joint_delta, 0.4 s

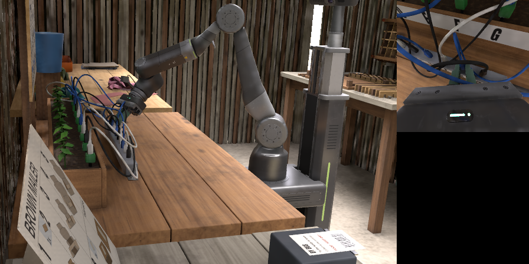R joints 23 31 84 51 44 -79, 616 -147 859, 65 31 -69, 43 -91 0, 12. Torso joints 277. Base. Camera 844 1543 1275, -30 -92 -25, -95 30 5

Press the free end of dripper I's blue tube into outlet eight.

R496501499484498514515 B500500500
